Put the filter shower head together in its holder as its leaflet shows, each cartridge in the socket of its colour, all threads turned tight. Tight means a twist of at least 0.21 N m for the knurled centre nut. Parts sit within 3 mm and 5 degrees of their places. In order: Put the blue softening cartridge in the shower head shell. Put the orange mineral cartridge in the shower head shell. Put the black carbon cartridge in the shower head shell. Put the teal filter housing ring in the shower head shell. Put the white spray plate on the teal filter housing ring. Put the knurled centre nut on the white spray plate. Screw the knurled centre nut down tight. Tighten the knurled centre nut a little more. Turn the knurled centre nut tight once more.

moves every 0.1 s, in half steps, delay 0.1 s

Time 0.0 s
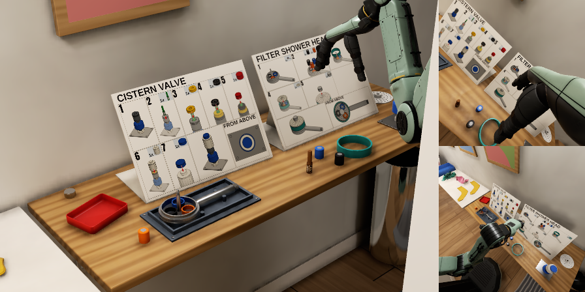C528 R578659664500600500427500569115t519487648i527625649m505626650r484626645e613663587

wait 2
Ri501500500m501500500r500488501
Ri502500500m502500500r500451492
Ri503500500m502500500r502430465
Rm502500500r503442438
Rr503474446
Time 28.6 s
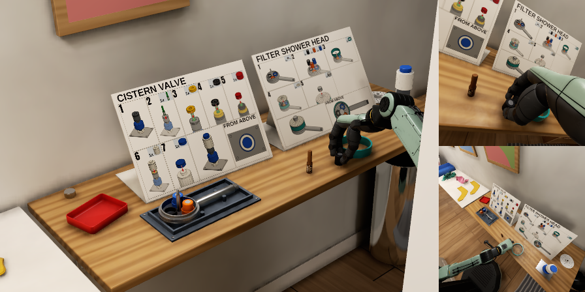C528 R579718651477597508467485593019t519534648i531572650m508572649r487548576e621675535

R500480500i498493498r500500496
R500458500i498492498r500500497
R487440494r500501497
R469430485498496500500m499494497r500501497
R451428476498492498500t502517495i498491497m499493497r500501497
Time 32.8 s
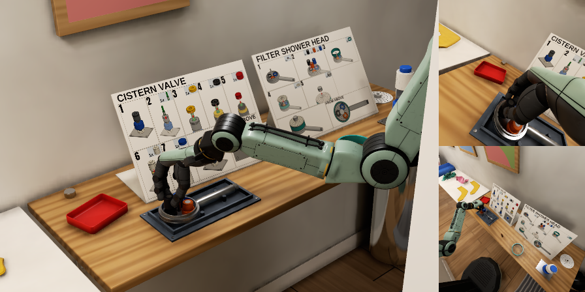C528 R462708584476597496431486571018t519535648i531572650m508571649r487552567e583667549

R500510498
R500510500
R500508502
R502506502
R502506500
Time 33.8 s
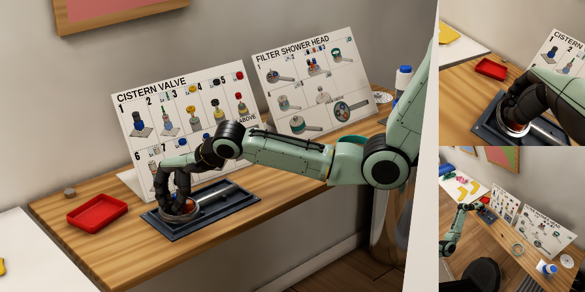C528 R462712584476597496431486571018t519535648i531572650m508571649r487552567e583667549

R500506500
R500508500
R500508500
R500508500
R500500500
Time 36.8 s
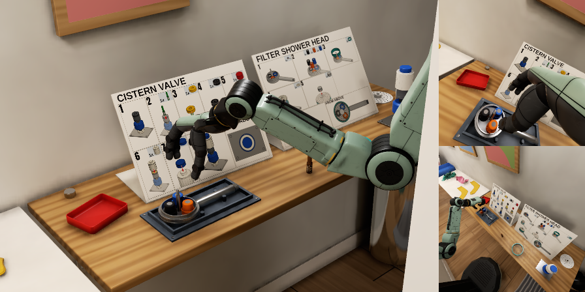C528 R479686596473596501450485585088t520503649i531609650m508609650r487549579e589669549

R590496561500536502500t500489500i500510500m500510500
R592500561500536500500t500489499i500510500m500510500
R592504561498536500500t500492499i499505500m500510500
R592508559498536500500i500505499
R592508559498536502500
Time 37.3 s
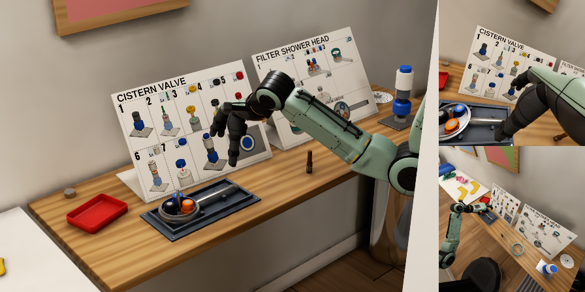C528 R502685611472596508478485597115t519488648i530622650m508624650r487549579e602673548

R592508559500538502500t500499500
R592510559500538500500
R591510557498538500500
R593510556498538502500
R593510556498538502500
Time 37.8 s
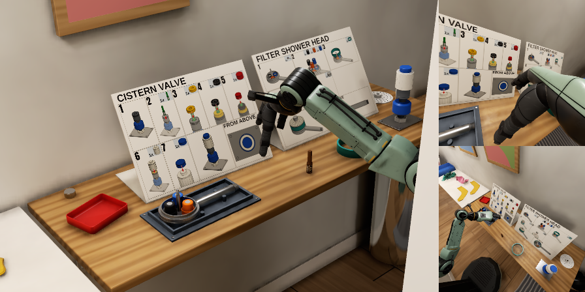C528 R527687627474595516513487598115t519487647i531625649m508626650r487549579e610674546

R593512556500538502500
R593512556500538502500
R595514554498538500500
R595514554498538500500
R593516554500538502500
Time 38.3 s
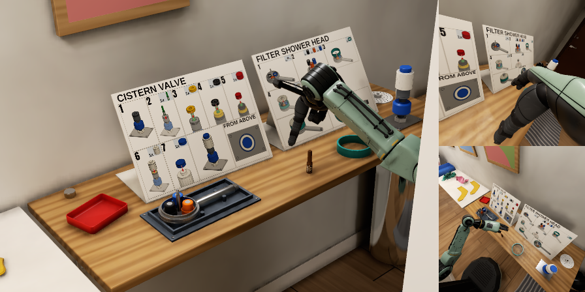C528 R554690642477595523547490588115t519487647i531625649m508626650r487549579e614674547

R593520552500538502500
R594522550500538502500
R592524551500536502500
R590530549500536502500
R583534544500534502500
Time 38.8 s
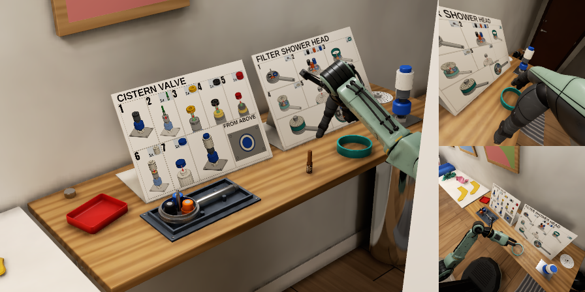C528 R582697658483594529577494564115t519487647i531625649m508626650r487549579e614674550

R572534538500530500500
R556536531500524500500
R542540521500516500500
R524538512502508500500
R507532503502504500500
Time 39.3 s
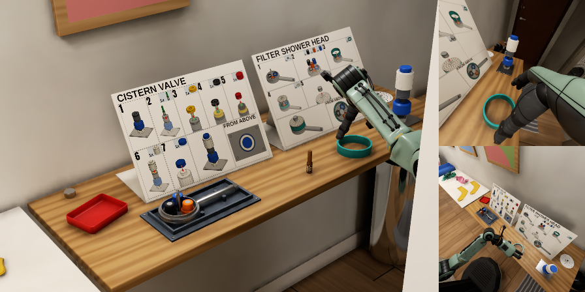C528 R596706665487594531587495549115t519487647i531625649m508626650r487549579e614674552

R500518500
hold
hold
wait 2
Ri499500500m500499500
Ri496500500m499482500
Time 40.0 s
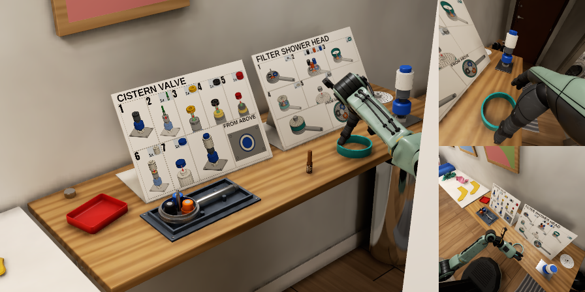C528 R596710665488594532587495548115t519487647i531625649m508626650r487549579e614674552

Ri493500499m498445482
Ri492500499m499436458
Ri493501499m501453445
Rm502481460
hold
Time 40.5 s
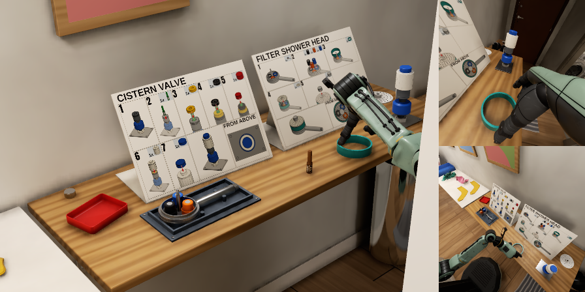C528 R596710665488594532587495548083t519487647i520625649m508553593r487549579e614674552

Rm500499494
hold
R497504507i500499500
R489510518
R485522521
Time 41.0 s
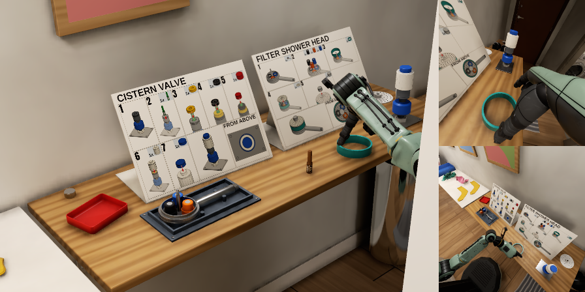C528 R595711667488594532587495548082t519487647i520624649m508553590r487549579e614673554

R489532516
R495534507
R498530502
R500520500
hold
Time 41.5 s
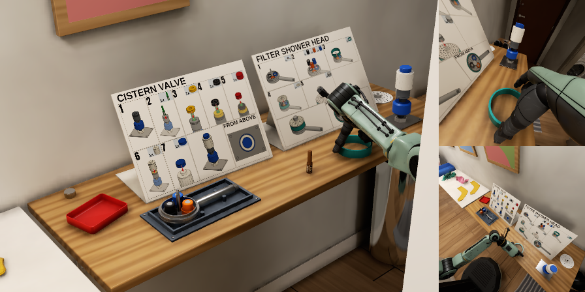C528 R593719669488594532587495548083t519487647i520624648m508553589r487549579e613673556

R500502500
hold
hold
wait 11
R500502500t500508501i499491501
R498504500t500509501i499489501
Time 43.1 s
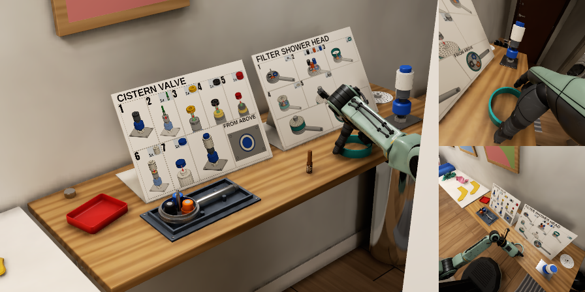C528 R593719669488594532587495548075t520492648i519618649m508553589r487549579e613673555

R498504500t500508501i500491501
Rt500506500i500493500
Rt500506501i501493501m500500499
Rt500512502i501487502m500500496r500500497
Rt500518502i501483502r500500496
Rm500500496
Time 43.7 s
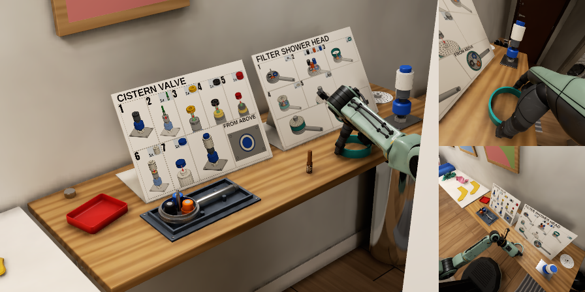C528 R593720670488594532587495548068t519495649i520613650m508553586r487549577e613673555

Rt501518502i501482501m501500496r500500497
Rr500500497
R500496500m500500496r500500497
R500478500m500500496r500501497
R498456498r500501497
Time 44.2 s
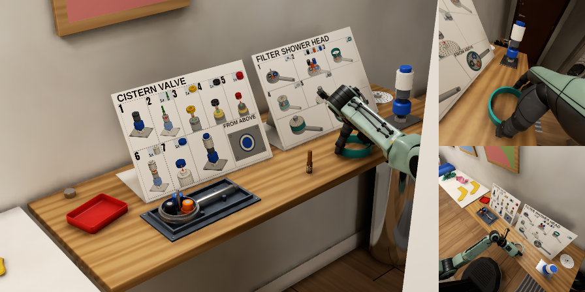C528 R593716669488594532587495548068t520495649i520612650m508553580r487549572e613673556

R480440489500496500500m500500497r500501497
R460432479500490500500
R439434468500486500500m500501497r500501498
R426442460500482500500
R419452456498480498500
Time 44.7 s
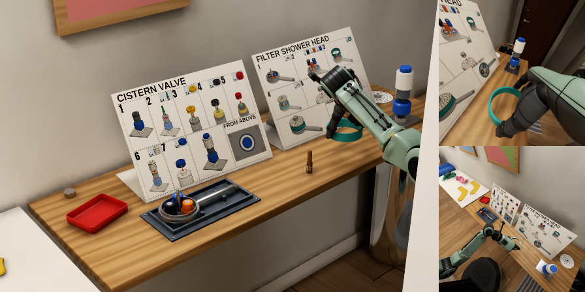C528 R578699661485594531581494558069t520495649i520612650m508554576r487551568e611673554

R414460452498480500500r500501499
R412466451500478500500
R412470449498478500500
R411474447498478502500
R411480445498478502500
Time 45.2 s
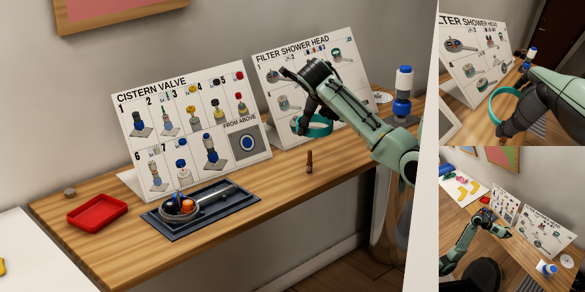C528 R553690647479594527568494573069t520495649i520612650m508554576r487552567e607673553

R413484444498478500500
R413484444498478500500
R411486443500476500500
R411488443498476500500
R412488443498478502500
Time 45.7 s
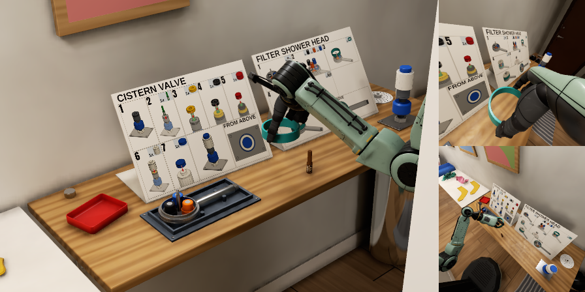C528 R531687633475594522552494585069t520495649i520612650m508554576r487552567e600672552

R412488441498478502500
R412490441498478502500
R412490441498478500500
R412490439500478500500
R414492438500478502500
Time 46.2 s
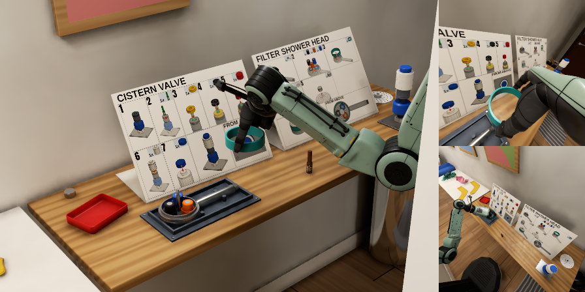C528 R506684616471594517534494594069t520495649i520612650m508554576r487552567e590669551

R414496438498478502500
R414496440498478502500
R416500440498478500500
R416506438498478500500
R418518440498478502500
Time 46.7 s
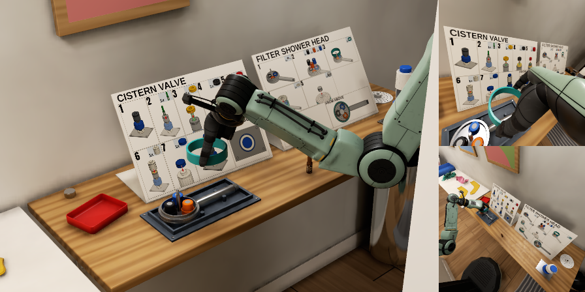C528 R479684597468594509512495599069t520495649i520612650m508554576r487552567e578665548

R423530445500480502500
R441546456500486502500
R458560469498490502500
R479564483498494502500
R493558495
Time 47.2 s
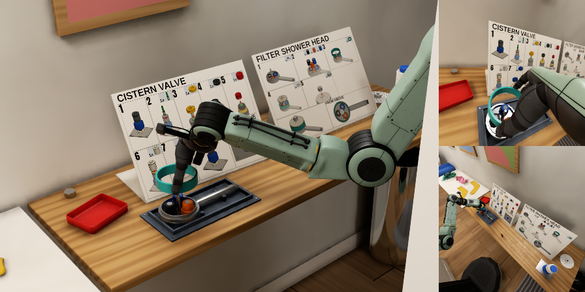C528 R467697588467594506502495600069t520495649i520612650m508554576r487552567e573663545

R502546502
R505534503
R504520501
R502506502500500500500t502518502i500483501
hold
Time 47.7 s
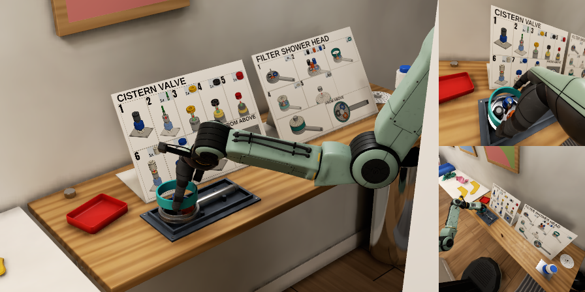C528 R467705588466594505502495600069t520495649i519612650m508554576r487552567e575664545

hold
hold
R500502500
R502506500500500502500
R502510500t500519502
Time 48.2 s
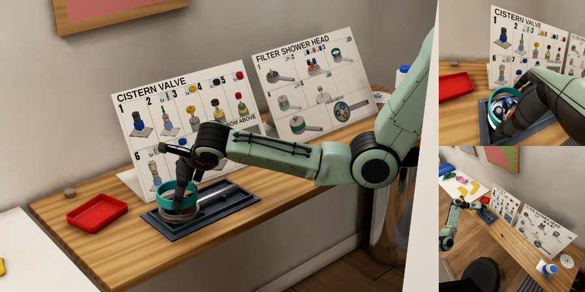C528 R467706588466594506502495600069t521496649i518612650m508554576r487552567e576664545

R502510500
R502510500500500502500
R502510500t499518501
R502510500500500502500
R502510500
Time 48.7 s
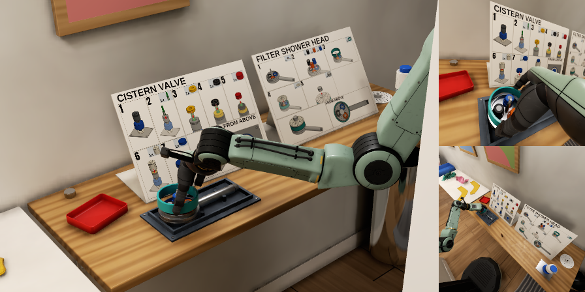C528 R468709588464593506502495600068t520496648i518612650m508554576r487552567e577665545

R502512500
R502512500
R502510500
R500510500498500502500
R500510500
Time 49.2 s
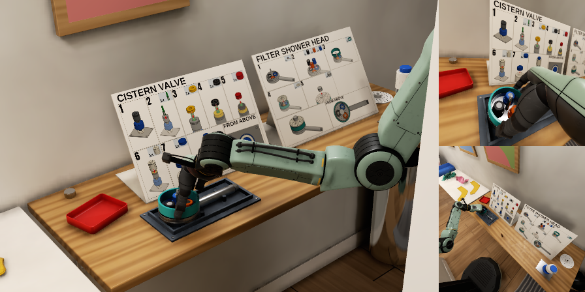C528 R468712588463593505502495600069t520496648i519612650m508554576r487552567e578665545

R500510500500500500500
R500510500
R500500500500500500500
hold
hold
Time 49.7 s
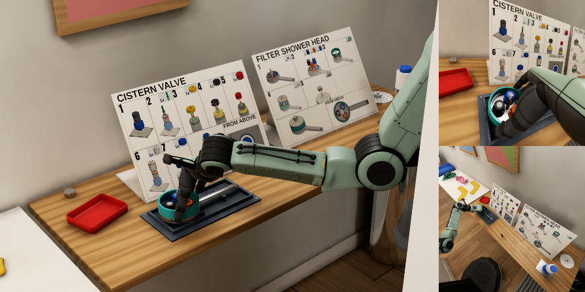C528 R468712588463593506502494600069t520496648i519612650m508554576r487552567e578665545

hold
hold
Rt499518502i502483501
Rt499515502i502486501
R500500500t500505501i501495501
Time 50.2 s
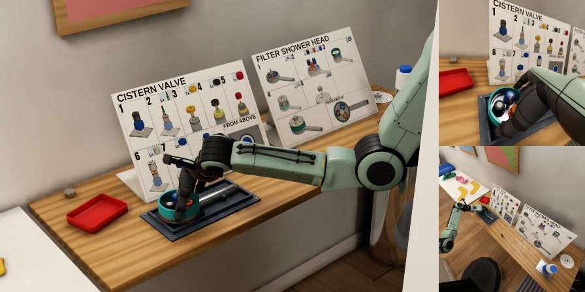C528 R468712588463593506502495600069t520495648i520613650m508554576r487552567e578665545

R500498502t501500500i499500500
R500496502t500499500i499501500
R500496500
R500492500t500499500i500501500
R500486500t500498500i500502500
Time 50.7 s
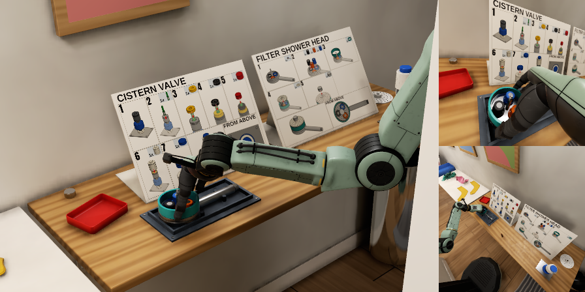C528 R468711588463593506502495600072t520493648i519615649m508554576r487552567e578665545

R500478500t500495500i500507500m500499503r500499503
R500472500t500494499i501509499m500498508r500498507
R500480500i501507499m500498509r500497508
R500494500500500498500m500500507r500498507
Rm500501506r500499505
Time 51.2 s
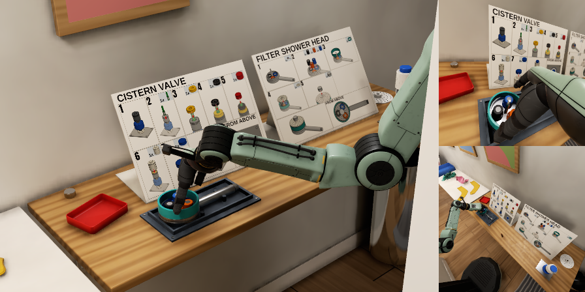C528 R468706588464593506502495600083t520487647i520625648m508552585r487548577e577665545

hold
Rm500500503r500500502
hold
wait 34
R500478500t500507502i500494502
R500454500t500510502i500490502
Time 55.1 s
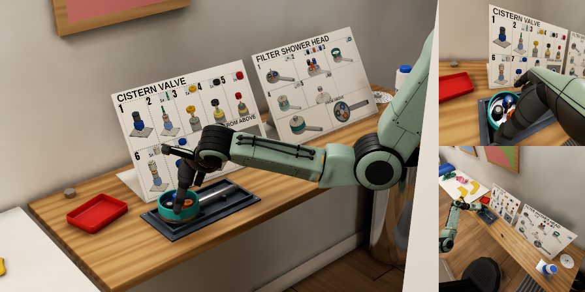C528 R468706588464593506502495600083t520487647i520625648m508552589r487548579e577665545

R503434504t500513501i500488501
R508420511500496498500t500512500i500489500
R521416529503488495500t500510499i500491499
R537424548505480493500t500509500i500490500
R550440562504476491500t500508498i500490494
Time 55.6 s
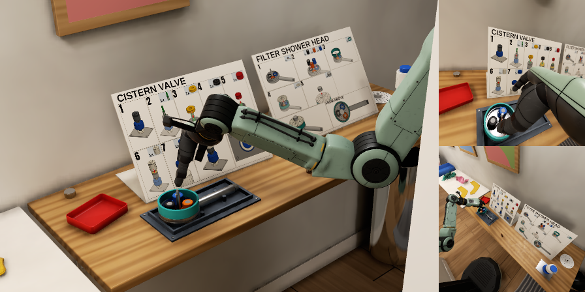C528 R473684594466594504493493599053t520506649i520605650m508552589r487548579e577665548

R557454571506472489500t500509492i501490488
R562466574508470488500t501511484i502491484
R564474576510470488500t502510483i502492487
R566482575510470488500t501505490i501496493
R566486575510470490500t501504495i500499499
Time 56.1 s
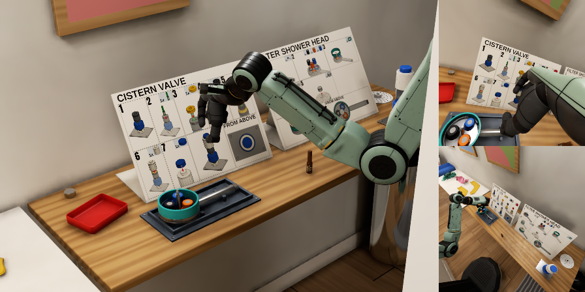C528 R489675612475597503467488594030t522522632i522590632m508552589r487548579e587668555

R567488577510470490500t500505497i499500502m500500499r500500499
R568488575510470490500t500500499i500500499m499500500r500500501
R570492575510472490500t499498502i500500499
R570492575510472490500t500502499i501496497m500500499r500500499
R570494573510470490500t501507498i501493497m501500496r500500496
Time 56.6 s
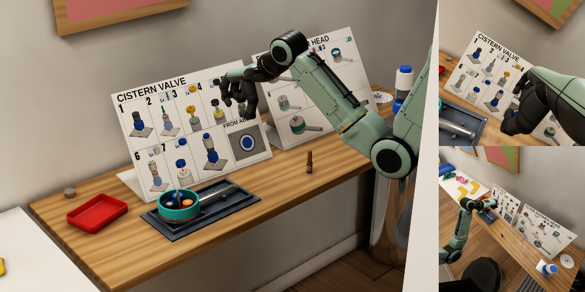C528 R509672633483598506440485579028t521523630i522589631m507552589r487548580e595669564

R570494573510470490500t501510497i501490497
R572496572510470490500t500498500i499503501m500500502r500500502
R572496572510470490500i499506502
R574494572511470492500
R575496570509470492500
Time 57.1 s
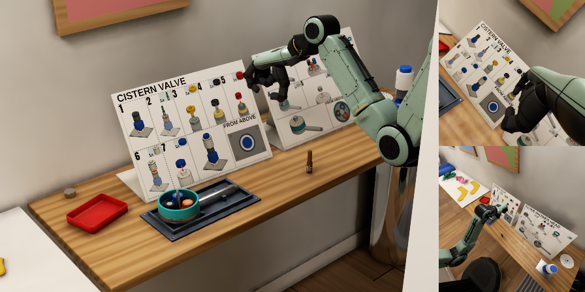C528 R531670656489599513417484553025t522526628i522588630m508552589r487548580e600666575

R575496570508470490500
R575496570509470492500
R575496570509470492500
R577496567509470492500
R579496567507468495500
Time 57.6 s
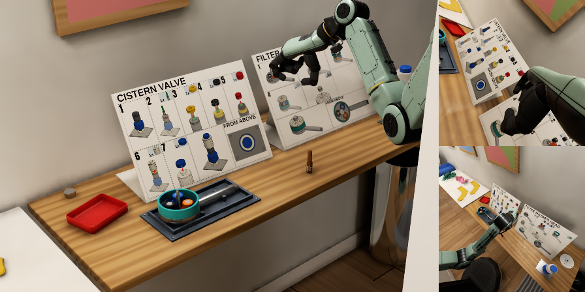C528 R551669674492598518405487527026t522525628i522588630m508552589r487548580e607660591

R579498567507468495500
R581496565507470495500
R580494563507470495500
R580494563507468495500
R582496562508468497500
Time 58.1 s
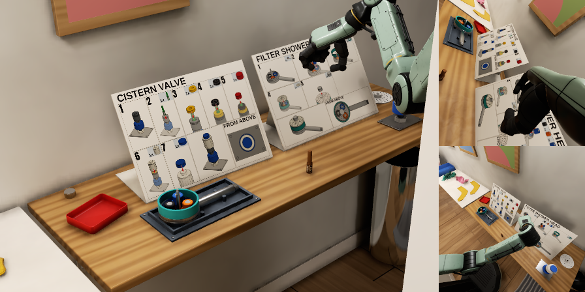C528 R576668694490597522401491492026t522525628i522588630m508552589r487548580e616647610

R584494560509470496500
R584492558509472496500
R576492551508474499500
R569494545508476499500
R559494536508480499500
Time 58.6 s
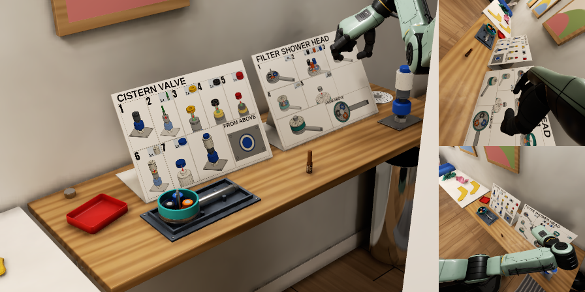C528 R598667709484595526407494465026t522525628i522588630m508552589r487548580e627628626

R548494528508484499500
R538494520508490497500
R527496513506494497500
R514498508502496500500
hold
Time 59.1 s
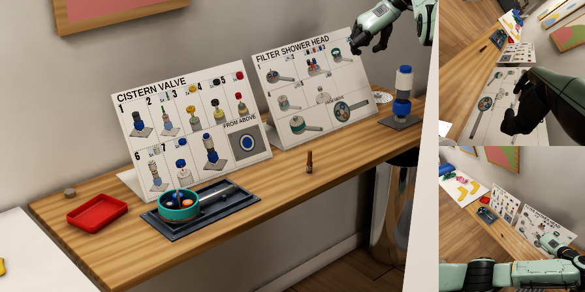C528 R607666714482594529410496456026t522525628i522588630m508552589r487548580e632617631

hold
hold
B500500499
R500498500 B500500493
B500500481
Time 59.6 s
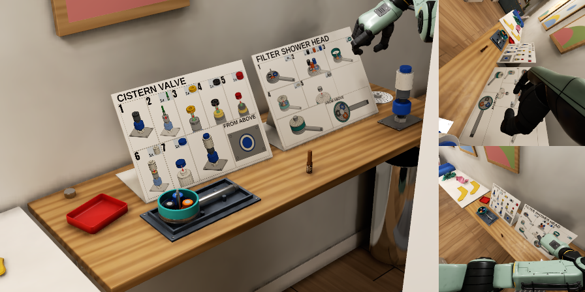C528 R608665715482594529410496456026t522525628i522588630m508552589r487548580e633617631

B500500468
R506500499 B500500457
B500500449
B500500445
R500500500 B500500445
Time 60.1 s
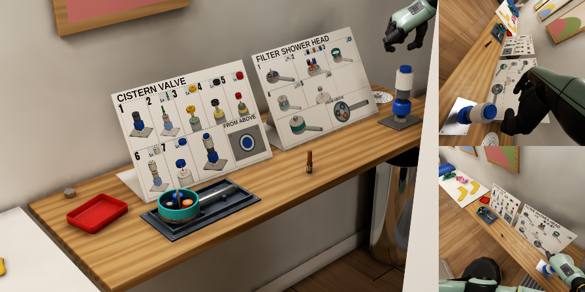C528 R641665716487594531404496472026t522525628i522588630m508552589r487548580e651617630

B500500447
B500500453
B500500462
B500500473
R496500501 B500500486
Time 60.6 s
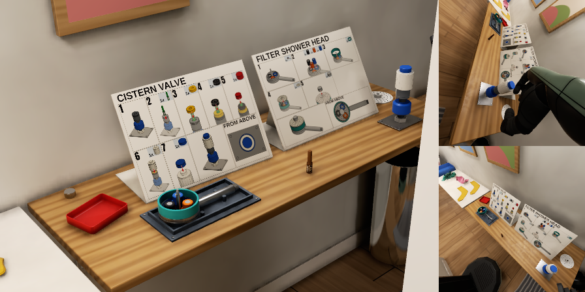C528 R673665713492594533401496489026t522525628i522588630m508552589r487548580e668617626

R494500501 B503500497
B509500501
B518500501
B527500501
B536500501
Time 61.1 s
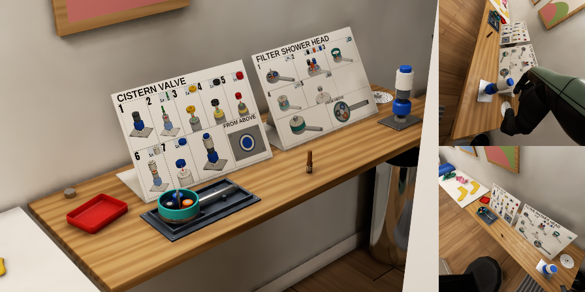C528 R669665719492594533401496489026t522525628i522588630m508552589r487548580e664617633

B543500500
B549500500
B553500501
B556500501
B559500500
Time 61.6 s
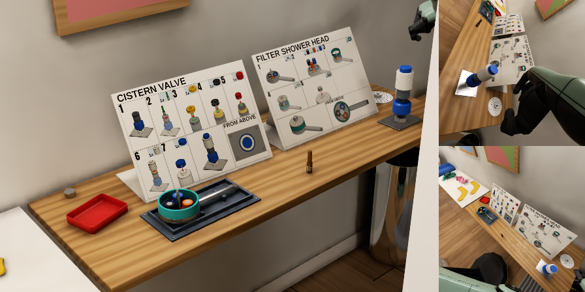C528 R656665744492594533401496488026t522525628i522588630m508552589r487548580e652617657

B560500500
B558500501
B556500501
B552500501
B547500500
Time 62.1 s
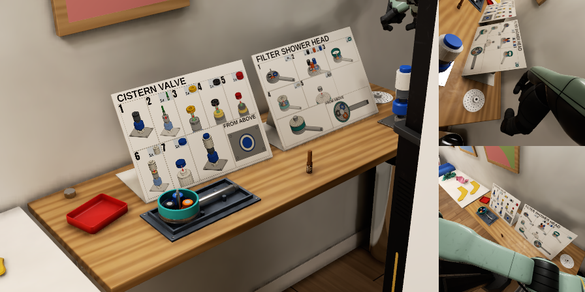C528 R642666773493594533401496488026t522525628i522588630m508552589r487548580e637617686

B541500500
B534500500
B525500500
B516500500
B507500500
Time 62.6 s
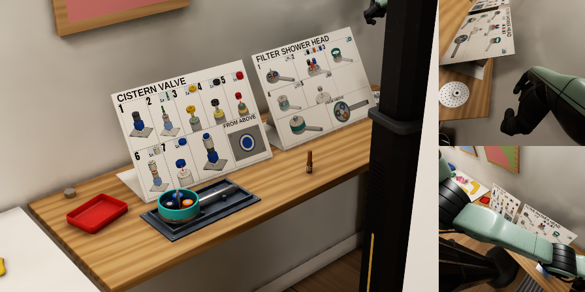C528 R634666788493594533401496488026t522525628i522588630m508552589r487548580e630617701

R501496496
hold
hold
hold
R497520492
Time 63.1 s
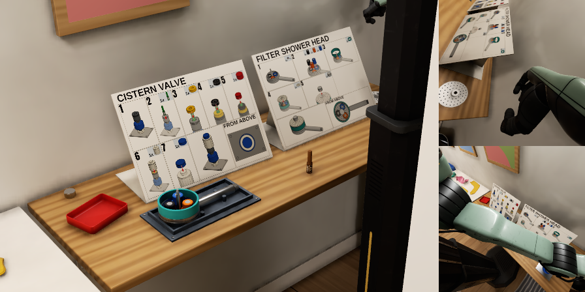C528 R634665788492594533401496488026t522525628i522588630m508552589r487548580e630617701

R497538482500498500500
R497556470
R496568464500498498500
R495582458498496498500
R493588459
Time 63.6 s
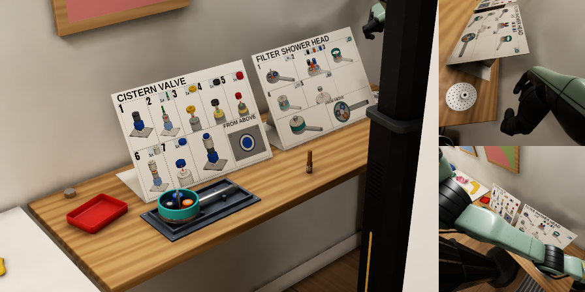C528 R633685779492594532401497486026t522525628i522588630m508552589r487548580e627629695

R492588457500498500500
R494584456502498500500
R495576460502498500500
R494570467
R496562476
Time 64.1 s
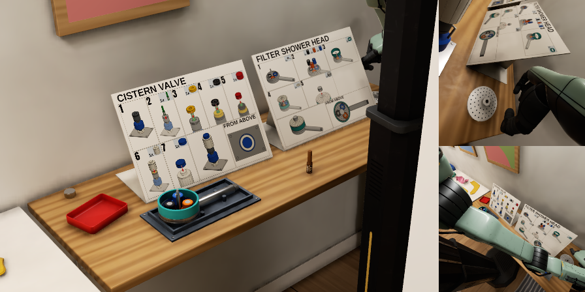C528 R631705769492594533401497484026t522525628i522588630m508552589r487548580e624642685

R497552484
R499540492
R500528498
R500514500
hold
